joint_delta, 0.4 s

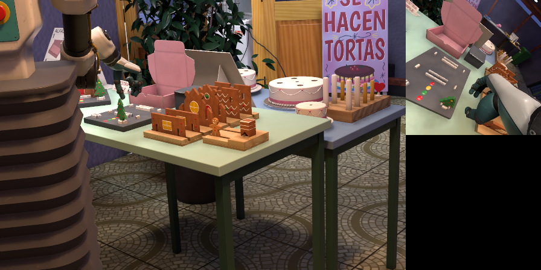R joints 32 -6 65 -37 -74 60, 595 -257 127, 5 0 -100, 59 -81 3, 30, tips 15 24 124, 24 69 125, 6 69 125, -10 40 66, -22 39 59. Torso joints 454. Base. Camera -1335 -313 536, 95 -9 -29, -11 -99 -7

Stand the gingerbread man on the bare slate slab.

R386591689602451418501t500500500i500500500m501500500r500500500l500500500 B500500500
